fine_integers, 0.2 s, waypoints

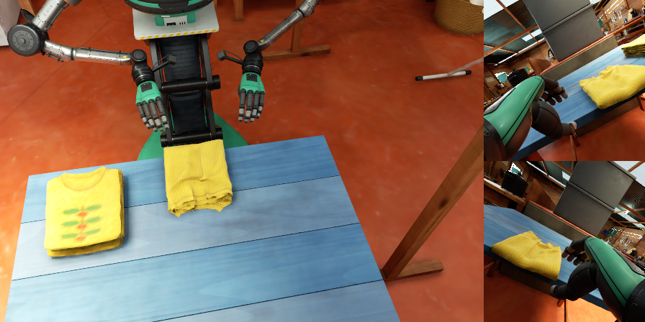R 384 -79 74, 58 20 -79, 81 -1 59, 60, tips 15 9 125, 21 84 126, 4 84 125, -12 82 122, -28 82 109. L 397 162 76, 56 -26 -78, -80 7 -60, 49, tips 15 -15 124, 21 -79 125, 4 -79 126, -13 -79 122, -28 -82 110. Base. Camera 1269 -7 988, -60 12 -79, 18 98 1
38431,-7871,7355,18657,19775,8289,5973,1525,914,12489,2096,8397,12566,416,8377,12535,-1246,8194,12171,-2764,8246,10934,39684,16162,7620,-17800,20750,-8634,4930,1454,-1476,12410,2105,-7900,12525,377,-7913,12551,-1283,-7947,12168,-2800,-8170,10959,0,0,0

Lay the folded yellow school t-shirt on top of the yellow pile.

38444,-7816,6417,18041,19352,9170,5502,1525,1114,12489,2096,7996,12566,415,8022,12534,-1248,8040,12171,-2765,8206,10928,39326,14185,6476,-17442,20168,-9498,4944,1462,-1456,12410,2100,-7875,12527,381,-7876,12549,-1277,-7890,12172,-2796,-8185,10957,-11,-3,0
